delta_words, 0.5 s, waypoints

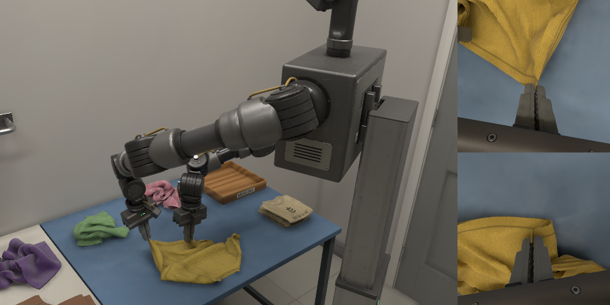R -106 924 1297, -6 100 -4, 76 7 64, 3. L -241 878 1239, 15 98 13, -75 20 -63, 2. Base. Camera 1755, 2 41 91, 100 -4 0

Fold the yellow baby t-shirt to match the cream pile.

R right 9 up 21 away 18 tipnear 1 close 2 L right 0 close 2 B500500500
